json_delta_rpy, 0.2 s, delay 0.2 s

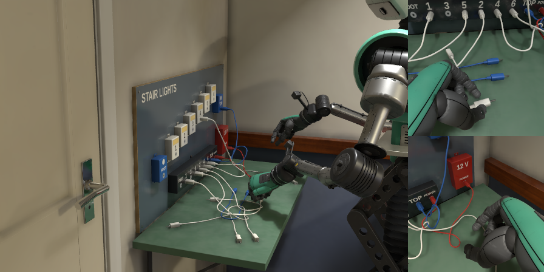R 455 -143 959, 43 41 -80, 70 -71 1, 14, tips 15 27 124, 16 68 125, 6 43 74, -10 40 66, -22 39 60. L 418 80 823, 20 -56 -81, -94 -34 0, 5, tips 15 -33 123, 16 -61 125, 6 -44 73, -10 -40 65, -21 -39 59. Base. Camera -159 1525 1389, 47 -85 -23, -87 -48 1

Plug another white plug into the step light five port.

{"right": {"grip": 0.15}, "left": {"position": {"x": -0.2, "y": -0.4, "z": -1.6}, "grip": 0.11}}
